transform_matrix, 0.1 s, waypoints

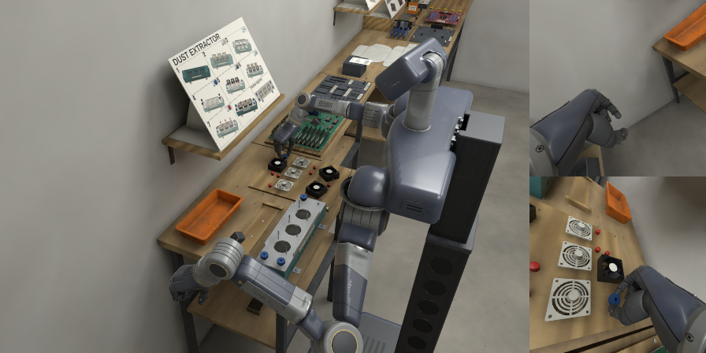R 562 -400 19, 0 0 -100, 50 86 0, 9, tips 15 29 124, 15 64 125, 7 44 71, -10 40 63, -21 39 57. L 418 464 153, -1 0 -100, -100 1 1, 11, tips 15 -29 125, 15 -65 126, 7 -44 74, -10 -40 66, -21 -39 60. Base. Camera -69 1030 1064, 36 -72 -59, -90 -45 -1
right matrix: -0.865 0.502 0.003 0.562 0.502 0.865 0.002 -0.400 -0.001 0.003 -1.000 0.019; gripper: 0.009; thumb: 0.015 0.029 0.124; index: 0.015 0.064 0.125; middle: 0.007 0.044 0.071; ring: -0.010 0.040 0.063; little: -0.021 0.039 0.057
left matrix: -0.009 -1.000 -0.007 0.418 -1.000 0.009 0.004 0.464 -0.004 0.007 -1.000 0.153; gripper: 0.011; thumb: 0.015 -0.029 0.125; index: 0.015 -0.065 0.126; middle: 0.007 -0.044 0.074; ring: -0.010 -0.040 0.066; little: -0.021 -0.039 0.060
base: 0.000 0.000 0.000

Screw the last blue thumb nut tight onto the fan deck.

right matrix: -0.867 0.498 -0.009 0.559 0.498 0.867 0.005 -0.396 0.010 -0.001 -1.000 0.035; gripper: 0.000; thumb: 0.016 0.042 0.121; index: 0.017 0.051 0.122; middle: 0.007 0.044 0.069; ring: -0.010 0.040 0.060; little: -0.020 0.039 0.054
left matrix: -0.008 -1.000 0.002 0.418 -1.000 0.008 0.003 0.465 -0.003 -0.002 -1.000 0.154; gripper: 0.010; thumb: 0.016 -0.029 0.124; ring: -0.010 -0.041 0.065
